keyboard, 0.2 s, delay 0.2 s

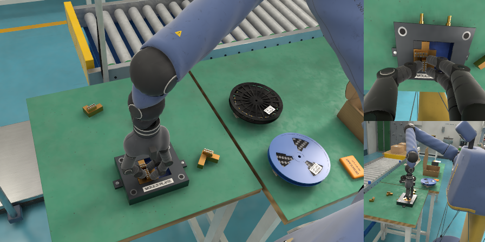R -19 752 469, 2 100 -1, 92 -2 40, 6, tips 0 -15 175, 15 13 177, -15 14 177. Camera 805, 7 75 65, 100 -10 0

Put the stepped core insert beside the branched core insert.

> z4 thumb 0 -5 1 index 0 4 1 middle 0 4 1
